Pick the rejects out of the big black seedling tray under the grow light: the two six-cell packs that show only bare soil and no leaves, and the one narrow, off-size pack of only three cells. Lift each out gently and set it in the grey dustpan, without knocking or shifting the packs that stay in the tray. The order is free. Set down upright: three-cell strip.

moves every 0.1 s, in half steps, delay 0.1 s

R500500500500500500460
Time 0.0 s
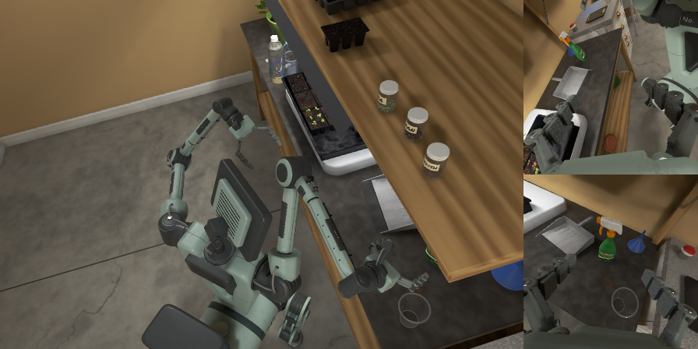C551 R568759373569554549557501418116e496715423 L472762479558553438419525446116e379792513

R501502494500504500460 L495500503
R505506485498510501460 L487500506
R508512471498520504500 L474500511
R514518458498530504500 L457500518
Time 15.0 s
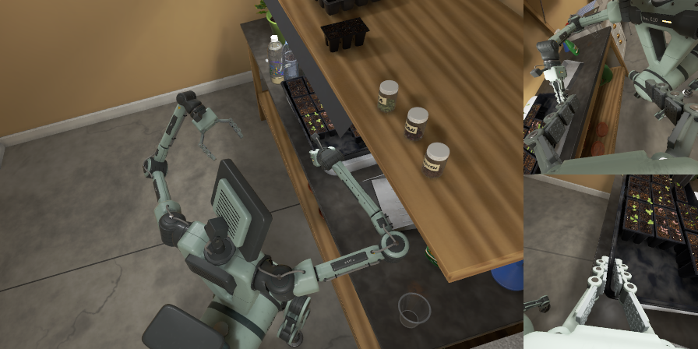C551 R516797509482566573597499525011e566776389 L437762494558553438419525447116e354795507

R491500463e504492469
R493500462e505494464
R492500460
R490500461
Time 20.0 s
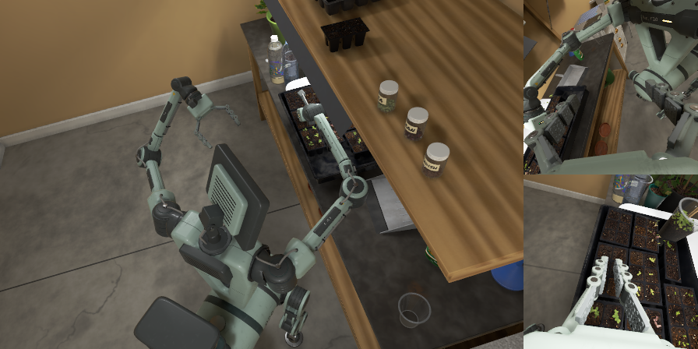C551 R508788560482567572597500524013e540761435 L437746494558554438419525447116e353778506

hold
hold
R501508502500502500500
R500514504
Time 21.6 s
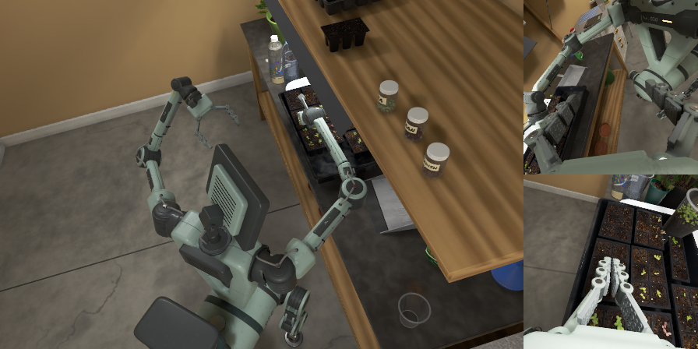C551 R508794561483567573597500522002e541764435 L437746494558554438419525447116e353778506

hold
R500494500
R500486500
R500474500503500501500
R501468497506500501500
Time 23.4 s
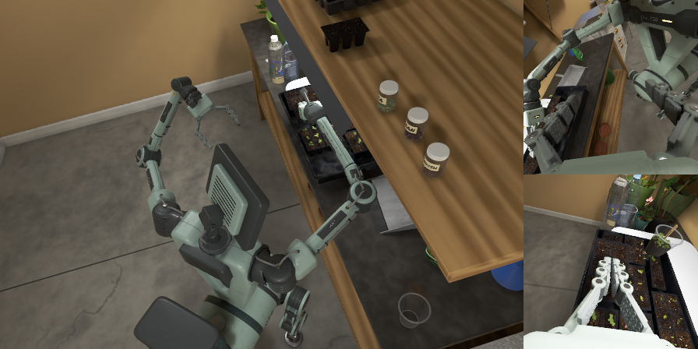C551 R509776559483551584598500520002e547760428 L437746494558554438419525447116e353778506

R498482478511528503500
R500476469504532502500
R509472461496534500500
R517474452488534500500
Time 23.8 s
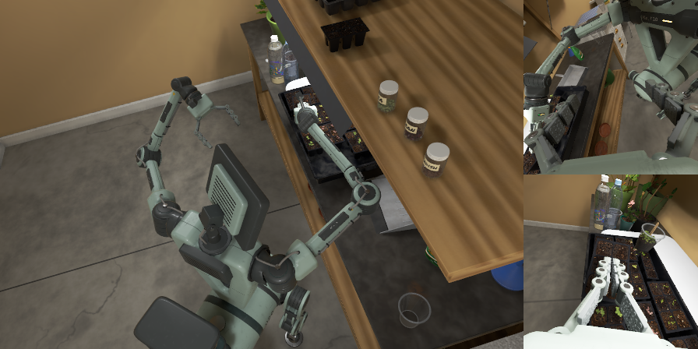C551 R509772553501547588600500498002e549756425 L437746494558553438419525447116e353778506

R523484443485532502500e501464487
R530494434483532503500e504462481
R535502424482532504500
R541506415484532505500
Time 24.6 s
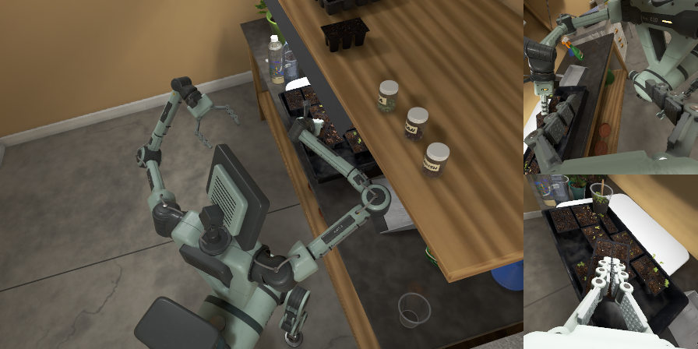C551 R524771520538561570588500452002e556748412 L437746494558553438419525447116e354778507

R554520409500530500500e526500444
R558518412501530497500
R562516414502530496500
R569512419502530496500
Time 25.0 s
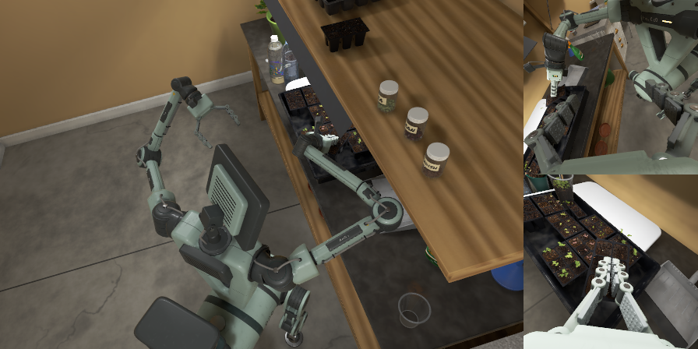C551 R537775501553559561575500434002e561750399 L437746494558553438419525447116e353778506

R575508424501530497500
R582508432497532499500e512506452
R588510440497534502500e507504462
R592516454498536504500e506508472
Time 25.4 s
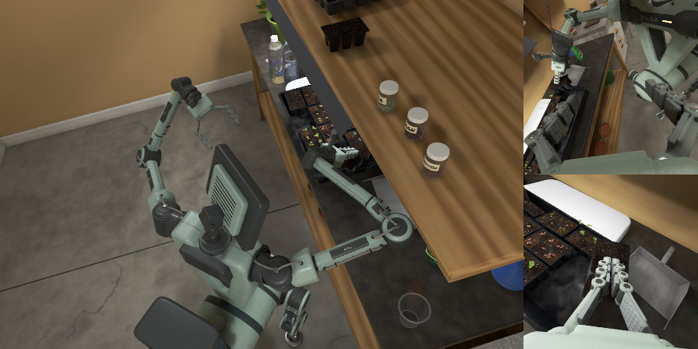C551 R554777486566557548559500419002e565752388 L437746494558553438419525446116e353778506

R593526468496536505500e503508489
R594536484496536505500
R591538495498536504500
R588534501497534507500
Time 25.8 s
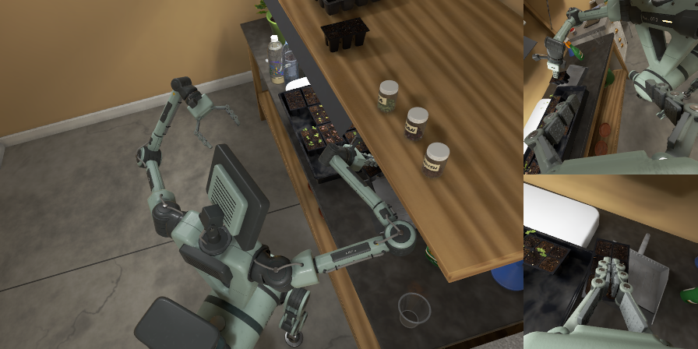C551 R574783481574561527534500406002e565754388 L437746494558554438419525446116e353778506

R581530506496530512500
R555540505497518511500
R527556505500508504500
R508564502501502502500
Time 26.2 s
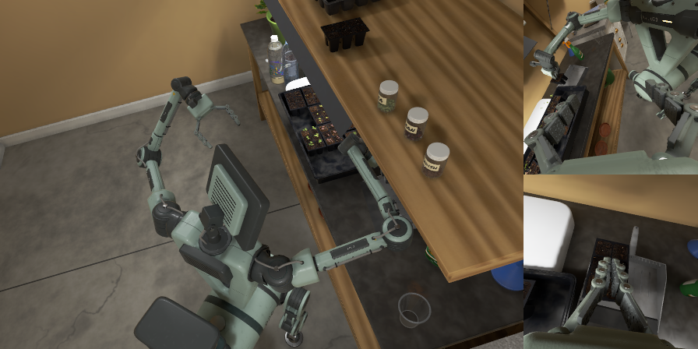C551 R589791482574567512516500401002e565758392 L437746494558554438419525446116e353778506

R500562500
R500550500500500500500
R500538500
R498528501e500502500
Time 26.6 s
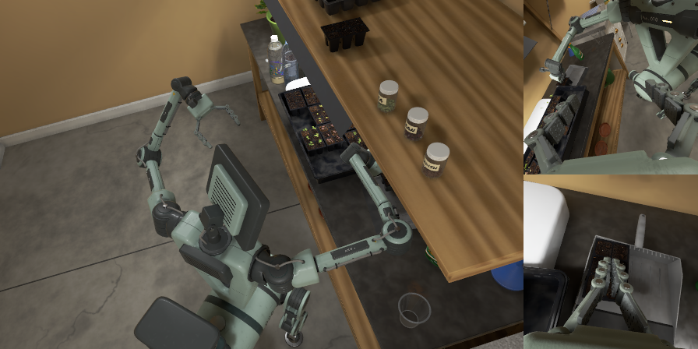C551 R590804482574567511515500401002e565763392 L437746494558554438419525446116e354778506

R498520501500500500510
R500508500500500500507
hold
hold
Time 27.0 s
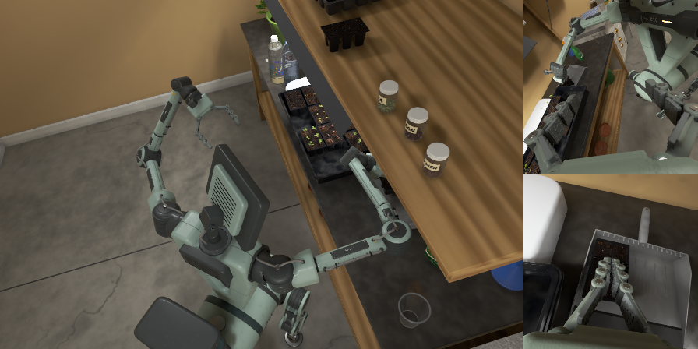C551 R590807482574567511515500401004e565763392 L437746494558554438419525447116e354778507

hold
hold
hold
hold
R500490500
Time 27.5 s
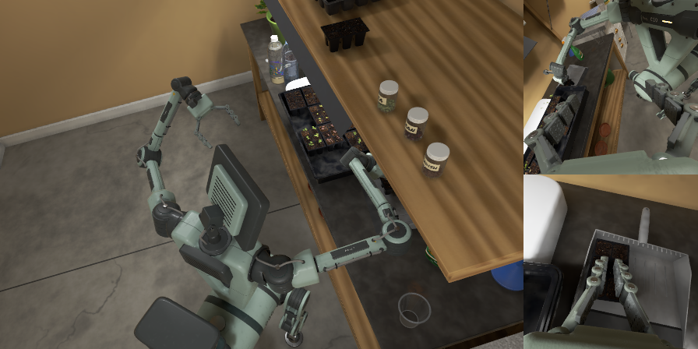C551 R590807482574567511515500401013e565763392 L437746494558554438419525447116e354778507

R497476499
R489456502500496500500
R476440508500490500500
R451434519499480498500
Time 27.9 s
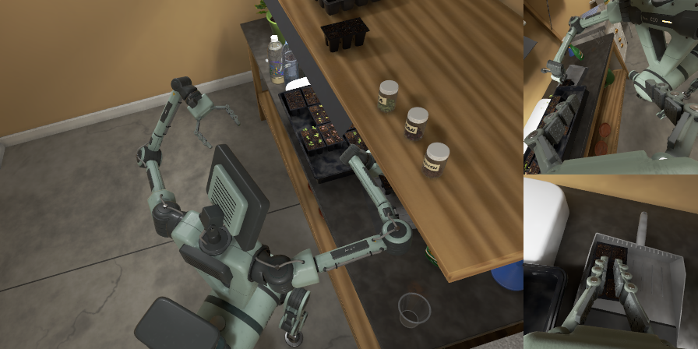C551 R588800482573567513517500402013e565760392 L437746494558554438419525447116e354778507

R429436530501470497500
R417450540501466497500
R415464549501464497500
R413476557500462500500e492482524
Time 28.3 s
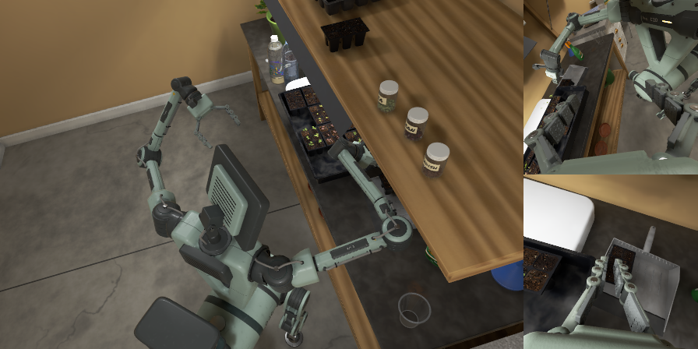C551 R572788489570565530539500408013e564756394 L437746494558554438419525447116e354778507

R417482564499462503500e489482531
R421488570498464504500
R424494578496464505500
R426496582496464505500
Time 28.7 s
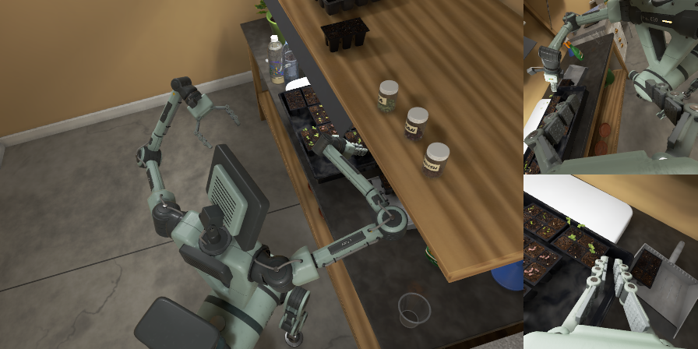C551 R554784503558567547563499422013e560753403 L437746494558554438419525447116e354778507

R430498584496464505500
R433498589498466504500e475496554
R434500591499466503500e472496553
R437500591501466502500
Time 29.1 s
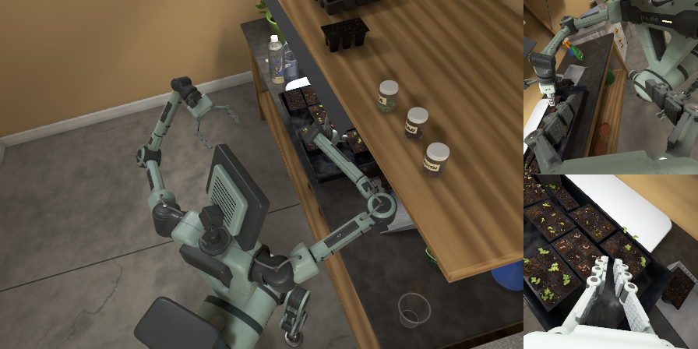C551 R538784522542570557581499441013e554752416 L437746494558554438419525447116e354778506

R440502592503466501500
R443504594504466500500
R446506595504468500500
R447508597506468499500
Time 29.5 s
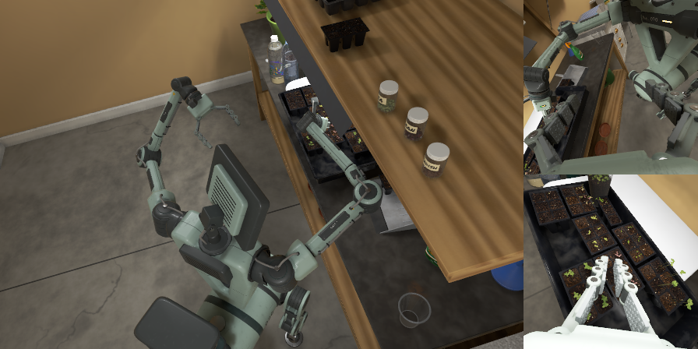C551 R525784542526570567593500464013e546754428 L437746494558554438419525447116e354778507

R450510597508466497500
R454510600511464498500
R457508600512464500500
R458510599513466499500
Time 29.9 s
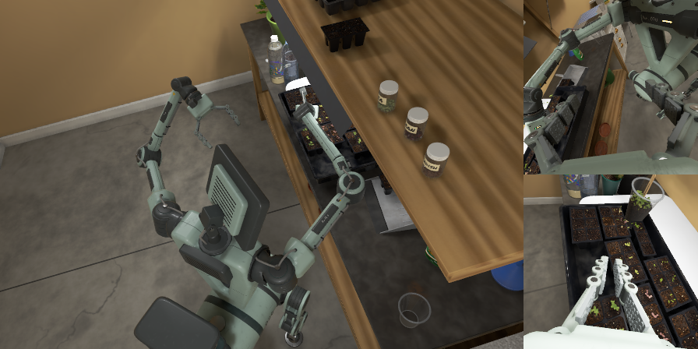C551 R513786564508566575599500489013e534759440 L437746494558554438419525447116e354778507

R461508595516468499500
R466508585516470499500
R473506574516476499500
R484504553513484501500
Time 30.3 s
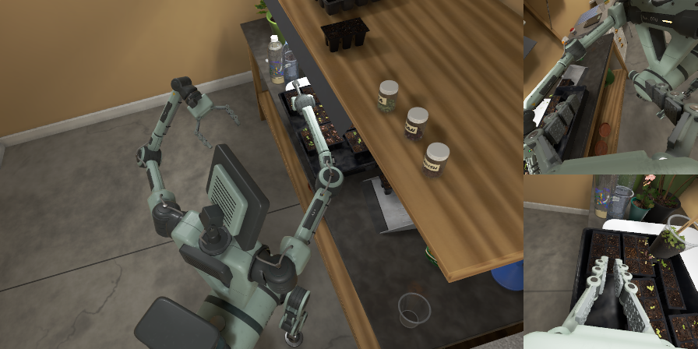C551 R504788583489559580599500513013e516765452 L437746494558554438419525447116e354778507

R491506531508490502500
R500504514504496500500
hold
hold
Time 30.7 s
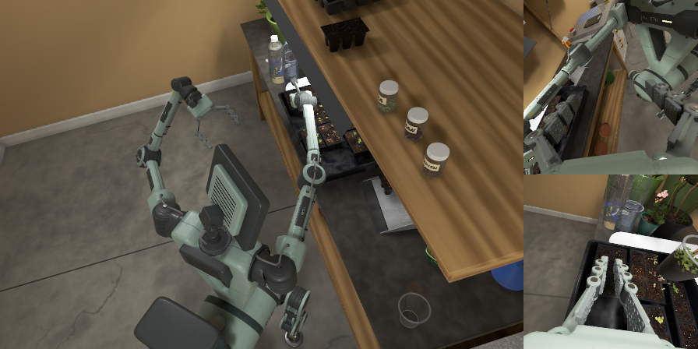C551 R502788589483555582598500520013e509765455 L437746494558554438419525447116e354778507

hold
hold
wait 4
R503508501
R501516502500502500500
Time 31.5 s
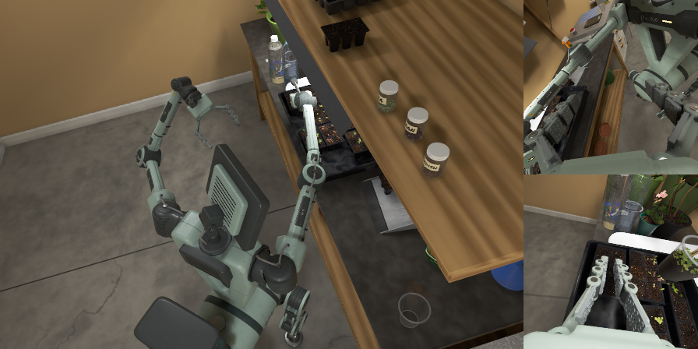C551 R502788589484554582598500519013e509766455 L437746494558554438419525447116e354778507

R499520503
R499520503
R500518500
R500514500
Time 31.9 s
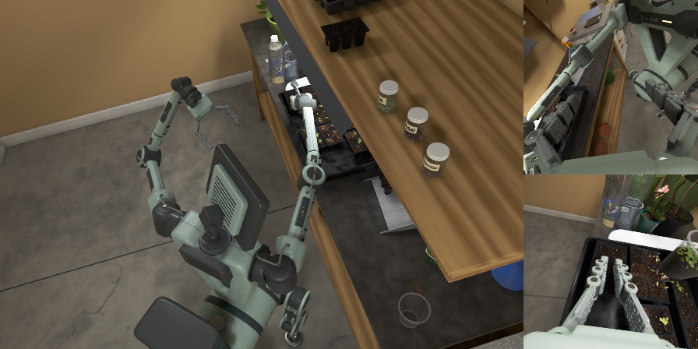C551 R502793590485554582598500518013e509768455 L437746494558554438419525447116e354778507

hold
R500504500
R500504500500500500487
hold
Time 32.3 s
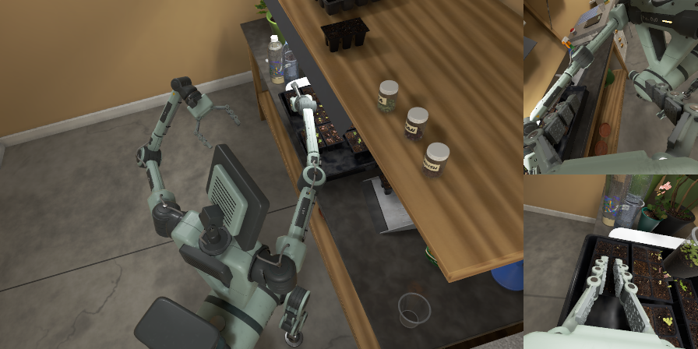C551 R502794590485554583598500518013e509769454 L437746494558554438419525447116e354778507

hold
hold
hold
hold
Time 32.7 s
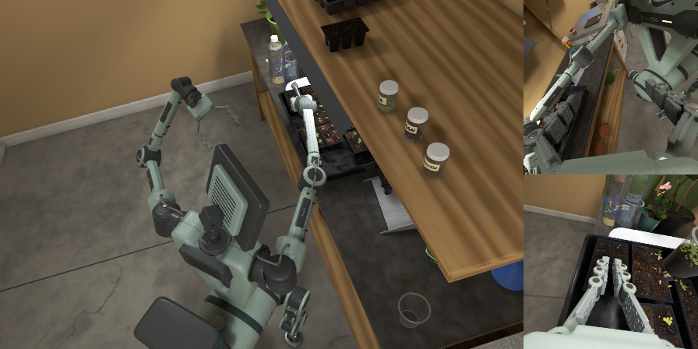C551 R502794590485554583598500518003e509769454 L437746494558554438419525447116e354778507

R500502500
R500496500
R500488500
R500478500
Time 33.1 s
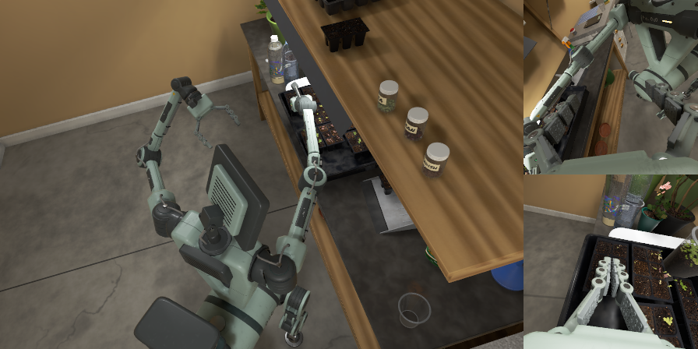C551 R502794590485554582598500518002e510768454 L437746494558554438419525447116e354778507

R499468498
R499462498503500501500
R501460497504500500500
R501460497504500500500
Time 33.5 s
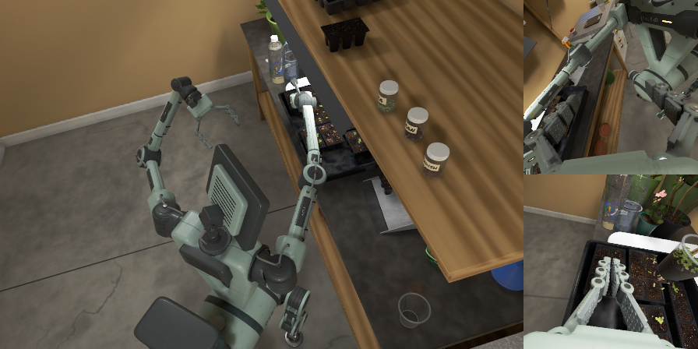C551 R502787589484553583598500518000e511765454 L437746494558554438419525447116e354778507

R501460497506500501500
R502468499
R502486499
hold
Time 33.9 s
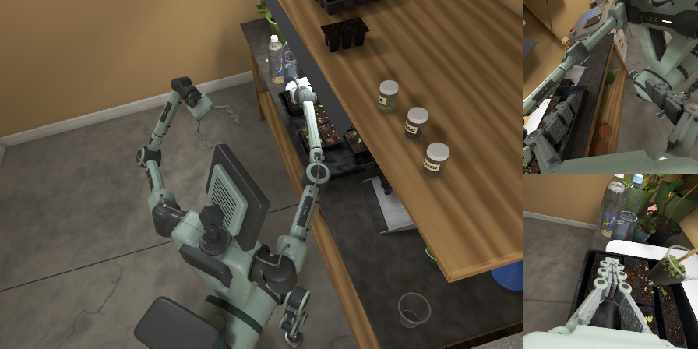C551 R503779589484551585598500518000e512763453 L437746494558554438419525447116e354778507

hold
R499508503500500500513
R499518506
R498532508497500499500
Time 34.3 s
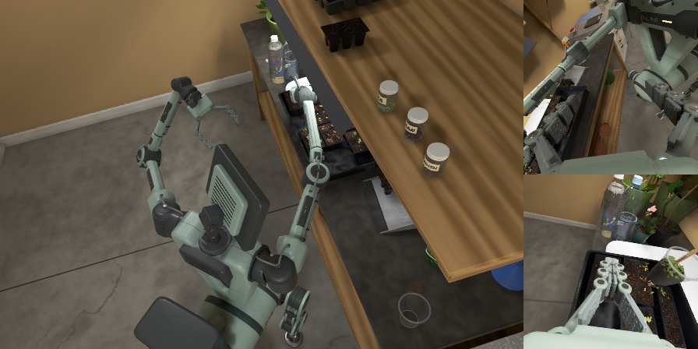C551 R502780589484551585598500518000e511763454 L437746494558554438419525447116e354778507

R499542510
R496538509497498499500
R499524506
R499510503
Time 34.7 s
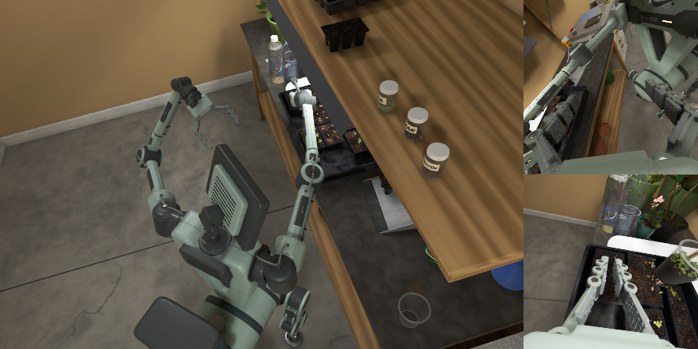C551 R502788591484553583598500519013e506765456 L437746494558554438419525447116e354778507

hold
hold
hold
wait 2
R497498499
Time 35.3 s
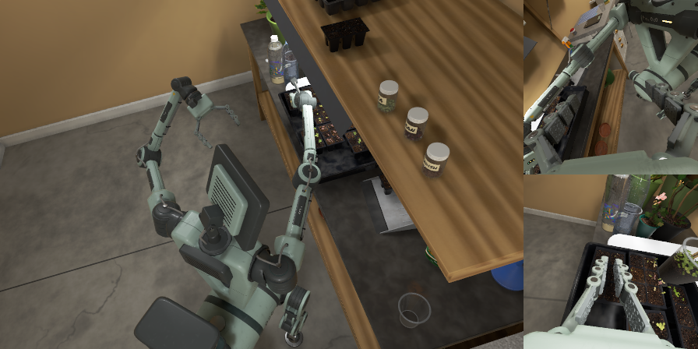C551 R502789591484553583598500519013e505765456 L437746494558554438419525447116e354778507

hold
hold
hold
R502506499500502500500
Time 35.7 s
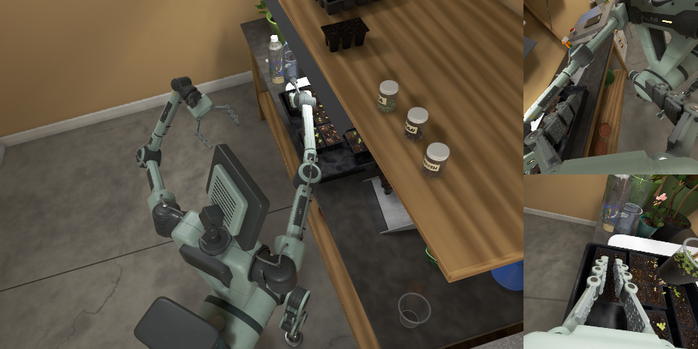C551 R501789591484553583598500519013e506765456 L437746494558554438419525447116e354778507

R501514497
R501522497500502500500
R501524497
R499520498
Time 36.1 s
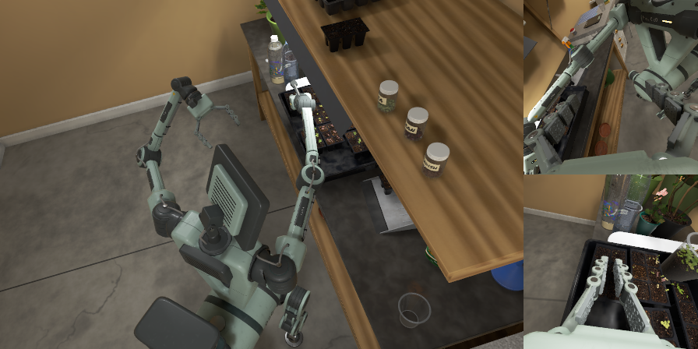C551 R501793591485553584598500518013e509768455 L437746494558554438419525447116e354778507

R502514499
hold
hold
R500506500498500501487
hold
